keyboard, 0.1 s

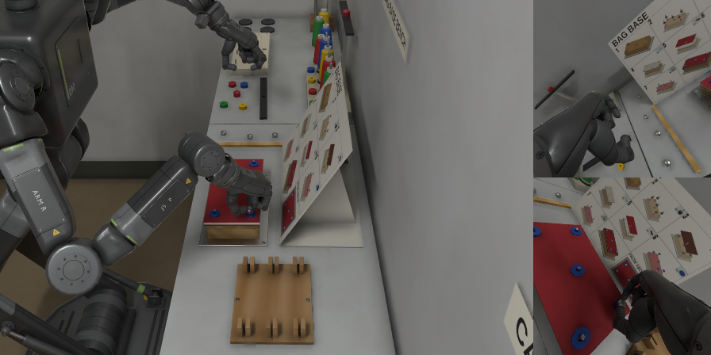R -51 797 980, 0 100 0, 88 0 47, 4, tips 18 33 106, 19 59 108, 7 45 63, -10 42 56, -22 42 51. L -74 669 1408, 0 100 0, -100 0 3, 21, tips 17 -22 106, 17 -72 107, 6 -44 74, -10 -40 66, -21 -39 60. Base. Camera 862, -1 58 81, 100 2 0

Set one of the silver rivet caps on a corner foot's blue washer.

R> x4 L> x1
